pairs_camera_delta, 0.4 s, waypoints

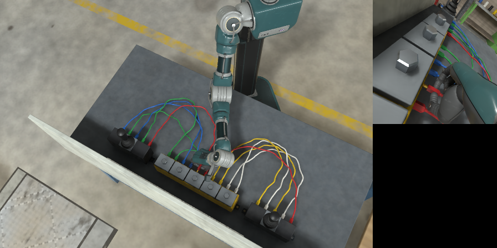R 64 203 1767, 3 47 88, -86 -44 27, 2, tips 18 35 106, 18 57 108, 7 46 62, -10 44 56, -22 42 51. Base. Camera 1760, -9 -38 -92

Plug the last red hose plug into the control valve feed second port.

position x=-5 y=+9 z=-3 grip=-2 thumb thumb_x=+1 thumb_y=+9 thumb_z=-4 index index_x=+2 index_y=-11 index_z=-7 middle middle_x=+0 middle_y=+0 middle_z=+0 ring ring_x=+0 ring_y=+0 ring_z=+0 little little_x=+0 little_y=+0 little_z=+0 | base forward=+0 left=+0 turn_left=+0.0
